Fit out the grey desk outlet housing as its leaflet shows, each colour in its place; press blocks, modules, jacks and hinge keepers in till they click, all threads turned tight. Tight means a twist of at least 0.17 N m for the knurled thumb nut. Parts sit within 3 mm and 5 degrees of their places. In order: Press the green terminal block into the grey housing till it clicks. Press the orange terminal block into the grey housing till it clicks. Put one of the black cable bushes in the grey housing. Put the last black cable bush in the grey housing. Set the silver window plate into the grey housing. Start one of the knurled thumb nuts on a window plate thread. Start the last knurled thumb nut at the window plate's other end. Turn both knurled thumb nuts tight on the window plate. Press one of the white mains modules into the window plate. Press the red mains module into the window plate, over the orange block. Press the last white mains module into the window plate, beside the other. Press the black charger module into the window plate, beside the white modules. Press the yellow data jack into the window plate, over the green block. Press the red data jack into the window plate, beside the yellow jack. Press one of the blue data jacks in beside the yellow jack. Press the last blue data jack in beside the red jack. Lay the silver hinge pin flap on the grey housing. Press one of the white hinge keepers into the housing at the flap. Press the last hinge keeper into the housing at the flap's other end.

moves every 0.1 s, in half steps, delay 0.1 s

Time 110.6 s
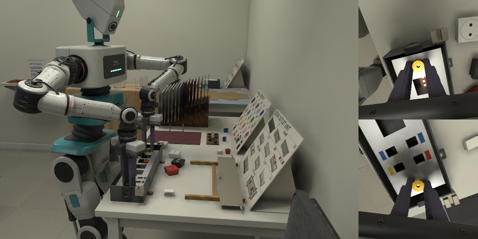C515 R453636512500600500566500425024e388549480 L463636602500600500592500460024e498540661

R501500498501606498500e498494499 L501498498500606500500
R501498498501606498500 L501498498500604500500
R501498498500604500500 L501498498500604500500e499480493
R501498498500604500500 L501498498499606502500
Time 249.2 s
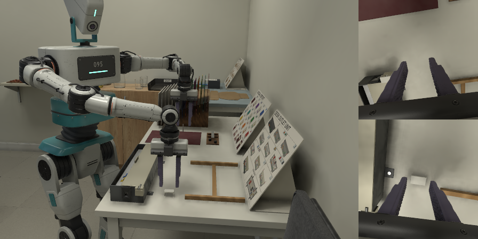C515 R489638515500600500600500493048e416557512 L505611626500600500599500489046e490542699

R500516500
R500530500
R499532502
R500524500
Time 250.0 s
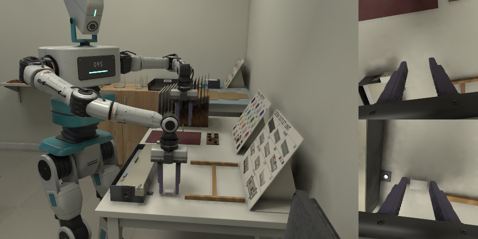C515 R489645515500600500600501493048e416560515 L505611626500600500599500489046e490542699

R500500500500502500460
R500500500500500500460
hold
R500500500500500500460
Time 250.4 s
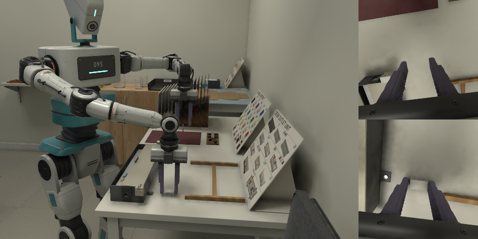C515 R489645515500600500600500493035e416560515 L505611626500600500599500489046e490542699

R500500500500500500490
R500500500500500500490
R500500500500500500490
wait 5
R500468500
R500434500
R496414498
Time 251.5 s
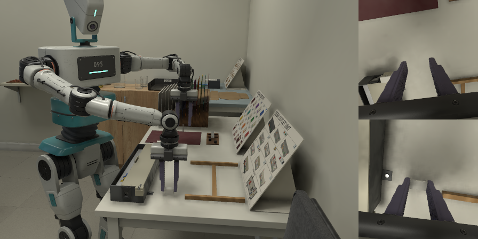C515 R489640515500600500600500493035e416559513 L505611626500600500599500489046e490542699

R492412494
R470424479501502503500
R448442464502502505500
R433466450503502508500
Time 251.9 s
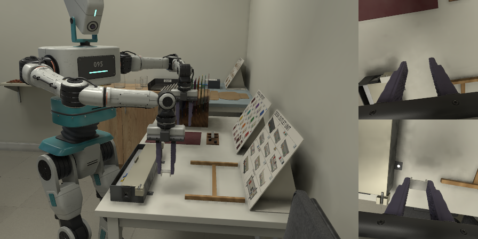C515 R485622512499600500600501492035e412550506 L505611626500600500599500489046e490542699

R426488447502502510500
R428506448500502509500
R436516454500502509500
R456524468
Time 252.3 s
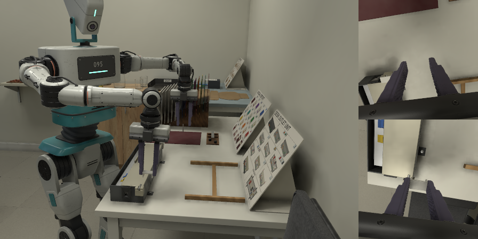C515 R468621500493600501599507490035e398549493 L505611626500600500599500489046e490542699

R476528482501502503500
R490520493
hold
R500500500
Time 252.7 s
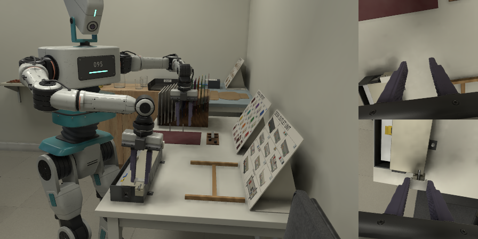C515 R465625497492600501599508489035e396550492 L505611626500600500599500489046e490542699

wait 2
R500506500
R503510499499500502500
R503512499
R500510500
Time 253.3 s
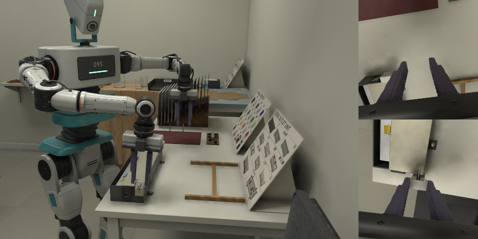C515 R465626497491600501599509489035e396551493 L505611626500600500599500489046e490542699

R493506501
R488502501501500498500
R493504501499500493500
R495506502500500491500
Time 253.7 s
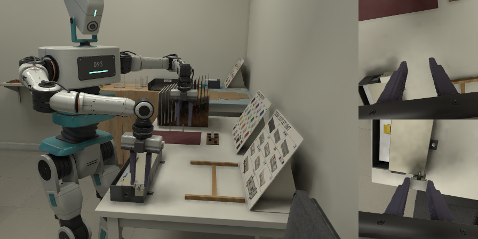C515 R464627497493600501599507490035e395551492 L505611626500600500599500489046e490542699

R497508501500500491500
R500508500501500494500
hold
R502502501
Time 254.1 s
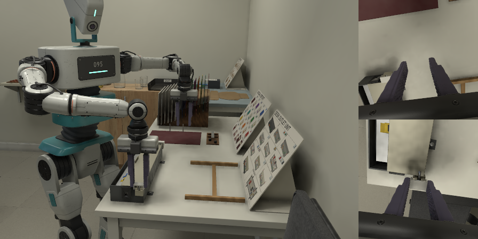C515 R464629497500600500599500490035e390552490 L505611626500600500599500489046e490542699

hold
hold
R500512500
R500524500
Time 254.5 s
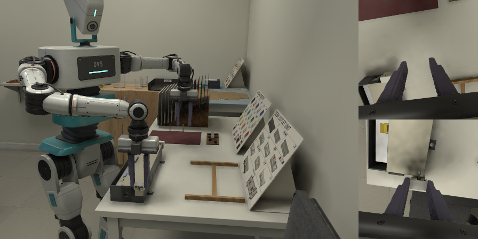C515 R464629497500600500599501490035e390553490 L505611626500600500599500489046e490542699

R500524500
R501526498
hold
hold
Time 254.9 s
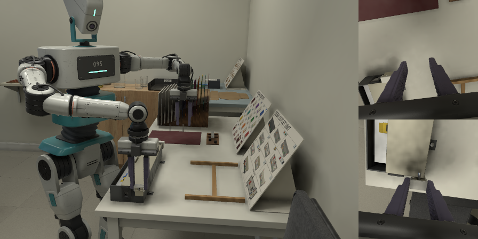C515 R464631497500600500599500490035e391554490 L504611626500600500599499489046e490542699

R501510498
R501496498
R501494498
hold
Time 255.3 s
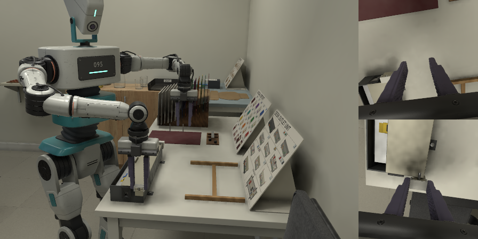C515 R464631497499600500599501490035e390553490 L505612625500600500599500489046e490542699

R501492498
hold
R501492498498500499511
hold
hold
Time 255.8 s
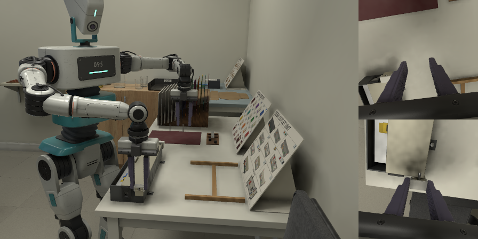C515 R464631497500600500599500490035e390553490 L505611625500600500599500489046e490542699

hold
hold
R499504502
hold
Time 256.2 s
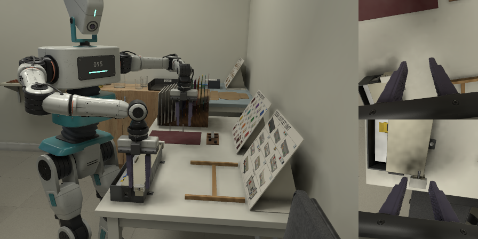C515 R464629497500600500599500490046e390553490 L505611626500600500599500489046e490542699

hold
hold
hold
R500480500
R496456500
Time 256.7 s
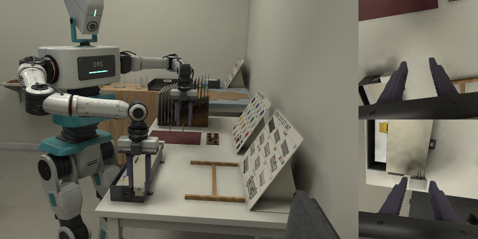C515 R464630497500600500599500490046e390553490 L505611626500600500599500489046e490542699

R477438498
R455432496
R438432495
R429438495
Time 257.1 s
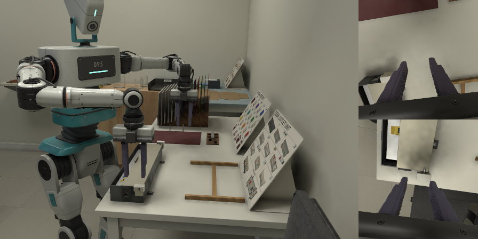C515 R459618497500600499599500490046e385548486 L505611626500600500599500489046e490542699

R429444495
R436450496
R449460495
R461472497
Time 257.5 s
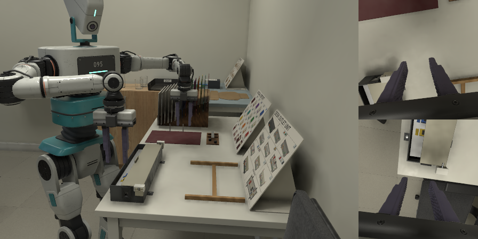C515 R445605496501600499599499490046e370542482 L505611626500600500599500489046e490542699

R480486499
hold
hold
hold
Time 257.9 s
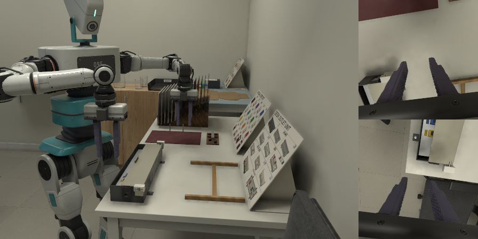C515 R439601495500600500599500490046e366541481 L505611626500600500599500489046e490542699

R500500500
hold
hold
hold
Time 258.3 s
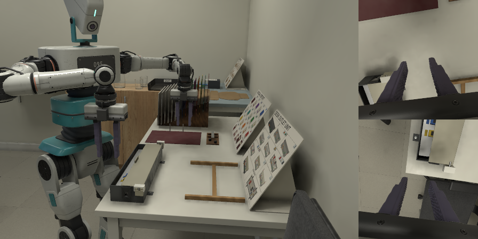C515 R439601495500600500599500490046e366541481 L505611626500600500599500489046e490542699

hold
hold
hold
hold
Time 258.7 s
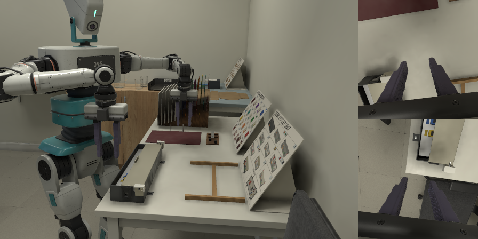C515 R439601495500600500599500490046e366541481 L505611626500600500599500489046e490542699

done
